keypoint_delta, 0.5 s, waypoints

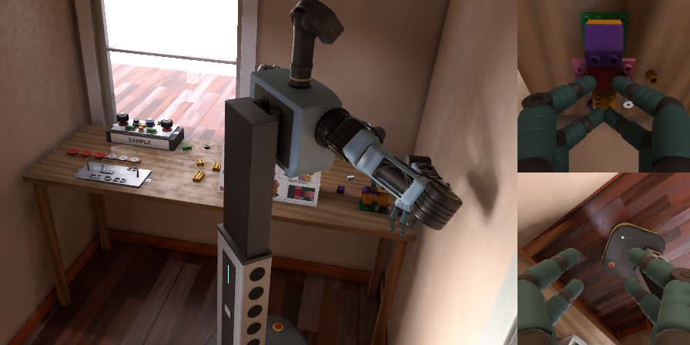R 505 903 1239, 0 100 0, -70 0 -71, 46, tips 19 -31 131, 19 31 131, -19 31 131, -19 -30 131. L 532 1002 1637, 21 98 -5, 19 1 98, 13, tips 19 15 130, 19 -15 131, -19 -5 127, -19 6 127. Base. Camera 1904, 2 50 86, 100 -5 0

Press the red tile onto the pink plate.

R500500500498500498504500504t500500500i500500500m500500500r500500500 L500507500498500487503500513t500476487i500536475m500525482r500475482 B500500500
